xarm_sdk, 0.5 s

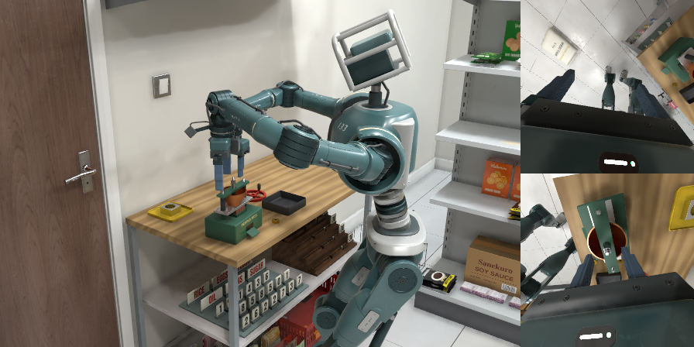R 479 -140 227, 0 0 -100, 91 -41 0, 50. L 442 238 354, 0 0 -100, 0 -100 0, 110. Base. Camera 181 1635 904, 11 -93 -35, -99 -11 0
right.set_servo_cartesian([478.9, -140.5, 227.3, 179.9, 0.2, 65.6])
right.set_gripper_position(386)
left.set_servo_cartesian([441.9, 237.6, 353.9, -180.0, 0.0, 0.0])
left.set_gripper_position(850)
base.move(0.0, 0.0, 0.0)

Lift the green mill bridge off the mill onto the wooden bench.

right.set_servo_cartesian([478.1, -141.1, 182.1, 180.6, 0.0, 65.6])
left.set_servo_cartesian([441.9, 237.5, 353.8, -180.0, 0.0, 0.0])
